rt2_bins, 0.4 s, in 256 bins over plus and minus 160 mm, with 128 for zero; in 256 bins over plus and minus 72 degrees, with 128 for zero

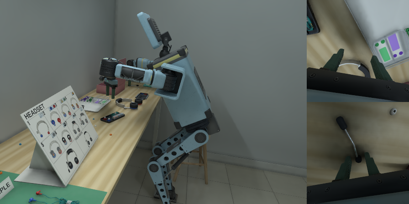R 524 -637 19, 1 1 -100, -34 94 0, 34. L 484 33 88, 0 0 -100, 74 -67 0, 70. Base. Camera -53 1593 586, 14 -94 -30, -98 -17 10

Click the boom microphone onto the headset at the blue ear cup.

0 129 128 126 128 128 128 176 128 128 128 128 128 128 94 128 128 128
